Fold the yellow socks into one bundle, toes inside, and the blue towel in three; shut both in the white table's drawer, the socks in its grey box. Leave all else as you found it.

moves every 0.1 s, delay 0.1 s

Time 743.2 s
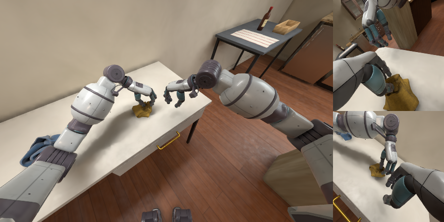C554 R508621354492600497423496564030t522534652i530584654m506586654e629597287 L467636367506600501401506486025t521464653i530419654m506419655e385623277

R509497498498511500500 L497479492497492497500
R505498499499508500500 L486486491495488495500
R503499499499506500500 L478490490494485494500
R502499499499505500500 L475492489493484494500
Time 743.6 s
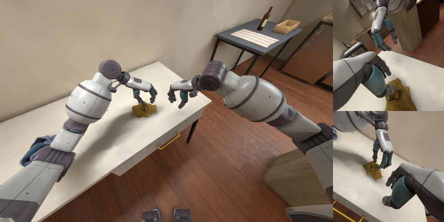C554 R512619354491600496435497576036t521530653i530586654m506586655e631597284 L467627364510599497404509475033t521469653i530415654m506415655e383623276

R503499499499504500500 L475493489493484494500
R503499500499504500500 L475493489493484494500
R503499500499504500500 L475493489493484494500e488506473
R503499499499505500500 L474493489493484494500
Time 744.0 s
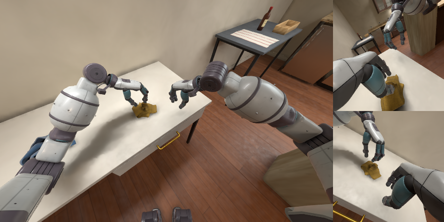C554 R513619353490599495440498580037t522529653i530586654m506586655e632597283 L457624359520598491413513452034t521469653i530415654m506415655e376625266

R503499499500505500500 L474494489493484494500
R503499500500504500500 L474493489493484494500
R503499500499504500500 L475493489493484494500
R503499500499505500500 L475493489493484494500
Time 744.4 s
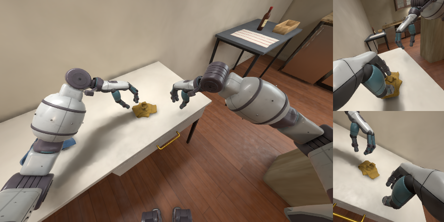C554 R514619353489599495446498584037t522529653i530586654m506586655e632597282 L446621355531594487428515432034t521469653i530415654m506415655e371626254

R503499499499505500500 L475494488493484494500
R503499499499504500500 L475493488493484494500
R503499499499504500500e502497500 L475493488493484494500
R503500499499504500500 L475493488493484494500
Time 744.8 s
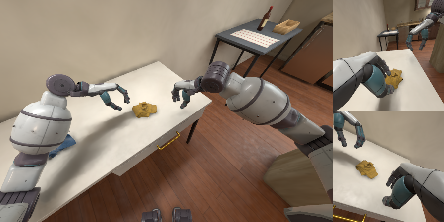C554 R515618353489599495452499587037t522529653i530586654m506586655e633597282 L436618350543590487448512416034t521469653i530415654m506415655e366627242

R503499500500505500500 L475494488493484494500
R503499500500505500500 L475494488493484494500e496502474
R503499499499505500500 L475493488493484494500e498502475
R503500499499504500500 L475493488492484494500e498501476
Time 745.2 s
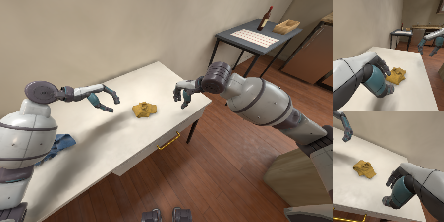C554 R517618353488599495458500591037t522529653i530586654m506586655e633597281 L426614345553584490470507405034t521469653i530415654m506415655e363627230

R503499500499504500500 L477493489493485495500
L486497492496491497500
L495499497
hold
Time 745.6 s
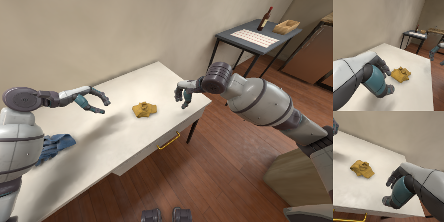C554 R518618353487599494463501593037t522529653i530586654m506586655e633597281 L418612341561579494490500401034t521469653i530415654m506415655e362628222

hold
hold
hold
B498500503
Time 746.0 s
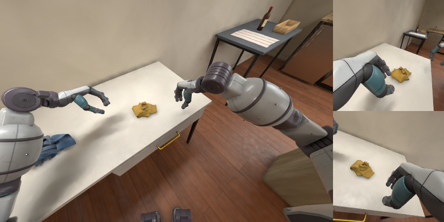C554 R518618352487599494462501593037t522529653i530586654m506586655e633597281 L417612341561579494490500401034t521469653i530415654m506415655e362628221

B492502512
B483504526
L499499497500499500500 B474506541
B465507553
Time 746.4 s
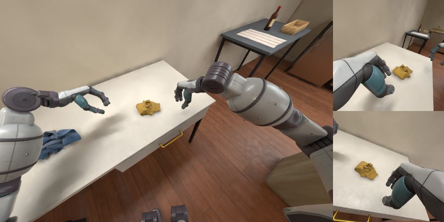C554 R517618352487599494462501593037t521529653i530586654m506586655e634597279 L417612341561579493490500401034t521469653i530415654m506414655e362627223

B459508563
B454509571
B451509576
L500500500 B449509578
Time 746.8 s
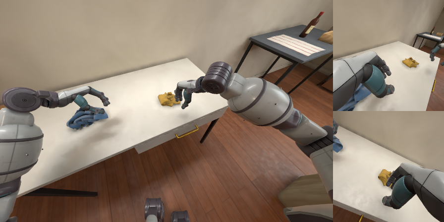C554 R518618352487599494462501593037t522529653i530586654m506586655e636597280 L417612341561579494490500400034t521469653i530415654m506414655e363627227

B450509577
B452509574
B456508568
B461508560
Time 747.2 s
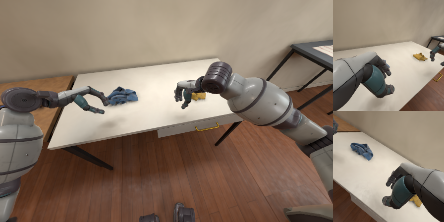C553 R518617353488599494462501593037t522529653i530586654m506586655e636597281 L417612341561579494491500400034t521469653i530415654m506414655e364628227

B468507549
B477505537
B486503523
hold
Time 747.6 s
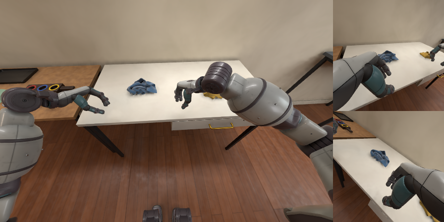C553 R518617353488599494462501593037t522529653i530586654m506586655e635597282 L417612341561579495491500400034t521469653i530415654m506414655e363628224

hold
hold
R500500501500500500500
hold
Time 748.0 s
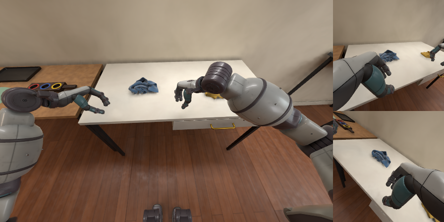C554 R518618352487599494462501593037t522529653i530586654m506586655e633597281 L417612341561579494490500400034t521469653i530415654m506414655e362627221

R499499498
hold
hold
hold
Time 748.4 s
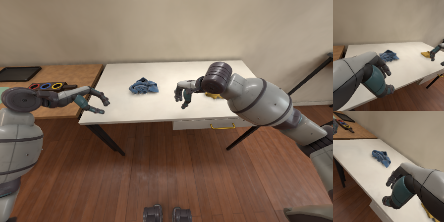C554 R518618352488599494462501593037t522529653i530586654m506586655e633597281 L417612341561579494490500400034t521469653i530415654m506414655e362627221

hold
R498500502 L500500502500499500500
R486500516501502500500 L498500516501496497500
R473500532503504501500 L497501531501492495500
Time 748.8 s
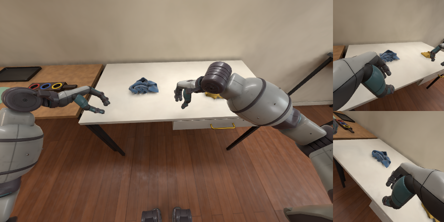C554 R517618353488599494463501593037t522529653i530586654m506586655e633597282 L417612342561579495492500400034t521469653i530415654m506414655e362628222

R465501541503506501500 L495502540502490494500
R465501542504506501500 L495502542502489494500
R465500540504506501500 L496501540502488493500e519513522
R466498539505506501500 L497500539502488493500e521513522
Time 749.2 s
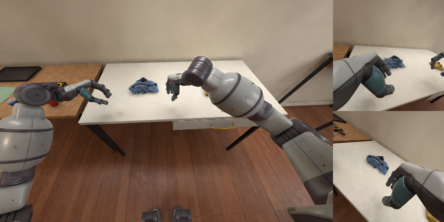C554 R504618370486599499470496595037t522529653i530586654m506586655e618603293 L416612358568573505505502400034t521469653i530415654m506414655e367630229

R467499540505506501500 L497501539503489494500
R466500541504505500500e460501524 L496501540503489494500
R465501541504506501500e460500524 L496503540502488494500
R465499541505506501500e459499522 L496501540502488494500
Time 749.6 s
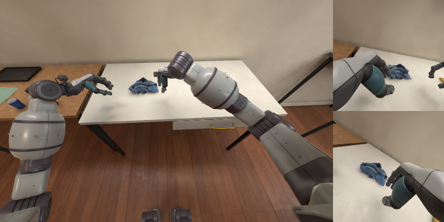C554 R490618387486599505478492597037t522529653i530586654m506586655e601605304 L415612376573566518521503402034t521469653i530415654m506414655e375635239

R466501540505506501500e459499520 L497501539503488494500
R466499540505506501500 L497500539503489494500
R466501540504505501500 L497503539502489494500
R465503540504505501500 L496503540502488494500
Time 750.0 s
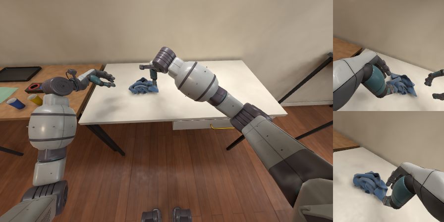C554 R476618404485598511486486598037t522529653i530586654m506586655e584604313 L414612392575559530536503407034t521469653i530415654m506414655e383638248

R466506540505505501500 L497506540502488494500
R466510539505505501500e458494512 L498509539502489494500
R467513539504505501500e457492511 L498511538503489494500
R469513537504504501500e458491509 L498512535503489494500
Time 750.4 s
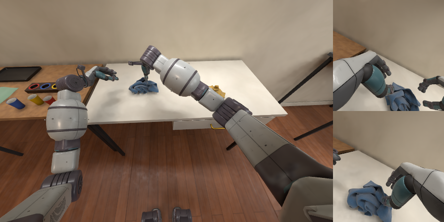C554 R462621421485597517493482598037t522529653i530586654m506586655e566602320 L413615409574551543549501413034t521469653i530415654m506414655e393639258

R480510523 L498509522
L499503509501496499500
L500499500500498500500
hold
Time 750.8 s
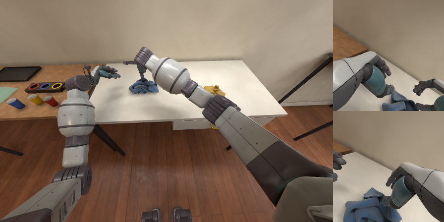C554 R455624429485597519495480598037t522529653i530586654m506586655e554599322 L412618417573547550557500418034t521469653i530415654m506414655e400640263

hold
hold
hold
R500500501 L499500501
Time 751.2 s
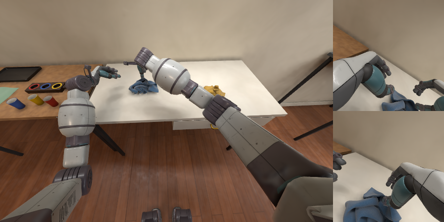C554 R456624429485597520495479598037t522529653i530586654m506586655e555599322 L412617417573547550557500418034t521469653i530415654m506414655e401640263

R500500501 L499500501
hold
hold
R497516501
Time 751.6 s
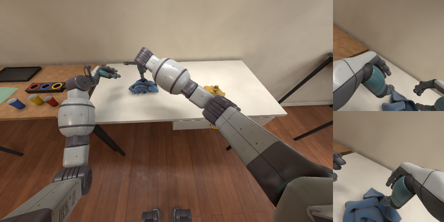C554 R455624430485597520495479598037t522529653i530586654m506586655e554599322 L412618418573547550557500418034t521469653i530415654m506414655e400640264

R496531502
R495537503
R495528504
R497516502
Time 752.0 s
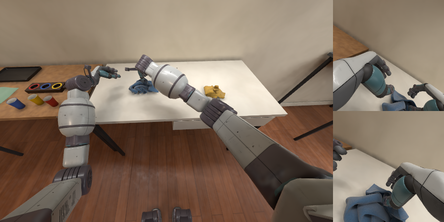C554 R454635431485597520495479598037t522529653i530586654m506586655e552603320 L412618418573547550557500418034t521469653i530415654m506414655e400640263

hold
hold
R500500500t500503500i500499500m500498500
Rt500506500i500496500m500495500
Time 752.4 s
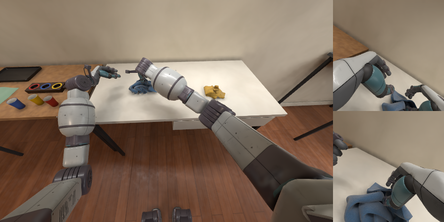C554 R454638431485597520495479598037t522529653i530586654m506586655e550604319 L412617418573547550557500418034t521469653i530415654m506414655e400640264

Rt500506500m500495500
Rt500505500i500496500m500495500
Rt500505500i500496500m500495500
Rt500504500i500496500m500495500
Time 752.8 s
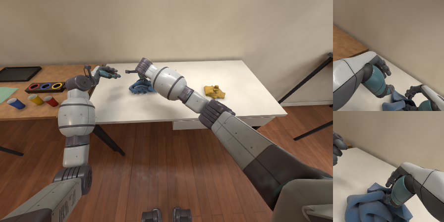C554 R453638431485597520495479598025t522536653i530582654m506580655e550604319 L412618418573547550557500418034t521469653i530415654m506414655e400640264

Rt500505500i500496500m500494500
Rt500505500i500495500m500494500
Rt499505500i500495500m500494500
Rt499505500i500495500m500494500
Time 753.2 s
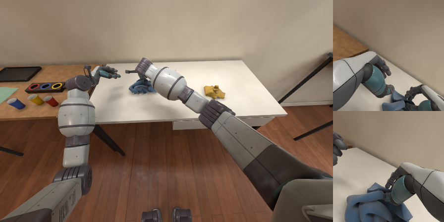C554 R453638431485597520495479598012t522542654i530576655m506573655e550604319 L412618418573547550557500418034t521469653i530415654m506414655e400640264

Rt500505500i500495500m500494500
Rt500505500i500495500m500494500
Rt500505500i500495500m500494500
Rt500506500i500495500m500494500
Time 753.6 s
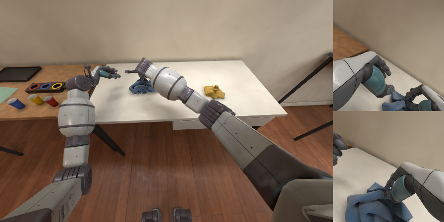C554 R453638431485597520495479598000t521548654i530570655m506566655e550604319 L412618418573547550557500418034t521469653i530415654m506414655e400640264

Rt500507499i500494499
Rt500504499i500493499
Rt500505498i500494499
Rt500506498i500497499m501497498
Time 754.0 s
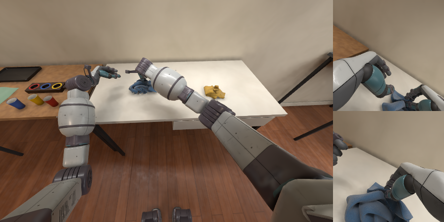C554 R453638431485597520495479598000t521547655i530568656m505563656e550604319 L412618418573547550557500418034t521469653i530415654m506414655e400640264

R500498500
R501490499e503495504
R502479498i500497499e505491506
R504467497e508488507
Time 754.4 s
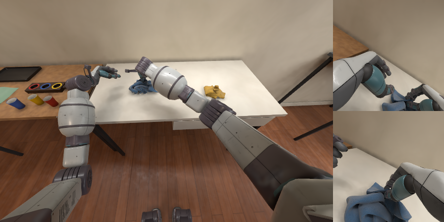C554 R454635431485597520495479598000t521547654i530568656m506563656e551603320 L412618418573547550557500418034t521469653i530415654m506414655e400640263

R506458495e509487508
R508451493e510485509
R508450492e510484509
R506466495
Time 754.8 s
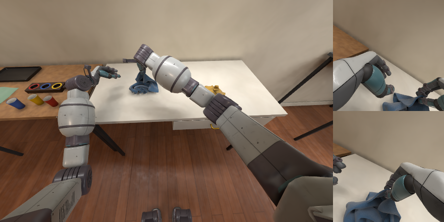C554 R456617429485597521496479598000t521547654i530568656m506563656e555598323 L412617418573547550557500418034t521469653i530415654m506414655e400640263

hold
hold
hold
hold
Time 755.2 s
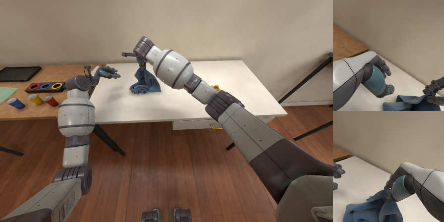C554 R457612428485597520495479598000t521547654i530568656m506563656e557595324 L412617418573547550557500418034t521469653i530415654m506414655e400640263

hold
hold
hold
R500500500
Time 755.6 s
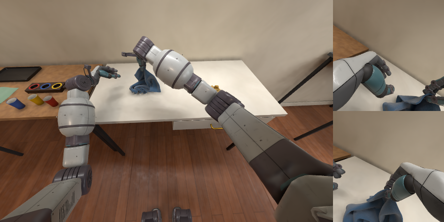C554 R457612428485597520495479598000t521547654i530568656m506563656e557595324 L412617418573547550557500418034t521469653i530415654m506414655e400640264

hold
hold
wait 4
L515501495502498498500
L531501490504495496500
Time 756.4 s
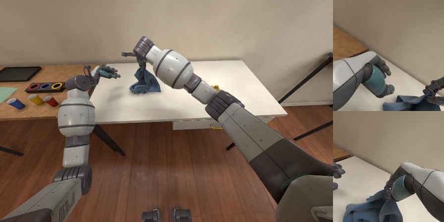C554 R457612428485597520495479598000t521547654i530568656m506563656e557595324 L412617418573547550557500418034t521469653i530415654m506414655e400640263

L540502487505493494500
L540500487505493494500e538519481
L539501488504494494500e523514479
L537501490504494495500e512510481
